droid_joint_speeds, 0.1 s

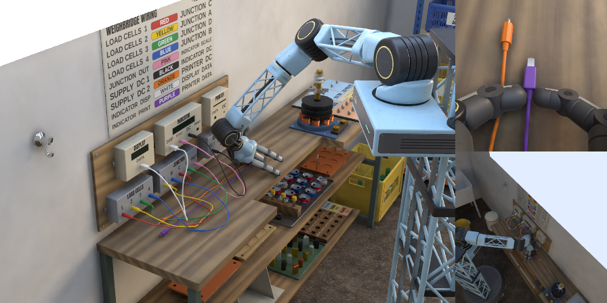R joints 70 96 43 82 64 -79 53, 452 -566 810, -41 -54 -74, -87 47 14, 5, tips 0 -17 158, 30 108 170, 0 12 160, -30 117 163. Torso joints 800. Base. Camera 536 1766 2041, 1 -89 -45, -100 -1 1

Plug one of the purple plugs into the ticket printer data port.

[0.00, 0.00, 0.00, 0.00, 0.00, 0.00, 0.00, 1.00, 0.000, 0.000, 0.000, 0.000, -0.017, 0.012, 0.000, 0.000, 0.000, 0.000, -0.015, 0.011, 0.000, 0.000, 0.000, 0.00]
